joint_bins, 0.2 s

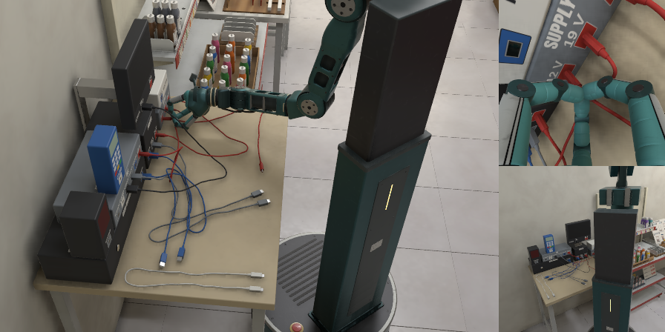R joints -27 4 74 111 -25 67, 495 306 26, 48 57 -67, -44 -51 -74, 0, tips 0 -6 135, 7 4 139, -7 4 138. Torso joints 739. Base. Camera -851 950 1220, 59 -42 -69, -57 -82 1

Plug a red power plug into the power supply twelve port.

126 130 126 129 129 127 32 128 128 128 128 128 128 128 128 128 128 128 128 128
